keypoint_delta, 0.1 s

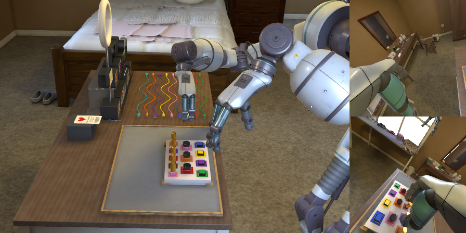R 65 767 1512, 0 100 0, -3 0 -100, 50, tips 21 23 153, 33 93 155, 9 94 155. L 154 530 937, 0 100 0, 74 0 67, 119, tips 22 14 152, 30 -130 154, 6 -130 154. Camera 962, 1 46 89, 100 -2 0

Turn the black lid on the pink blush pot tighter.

R500483500500500505500500496t500500500i500500500m500500500
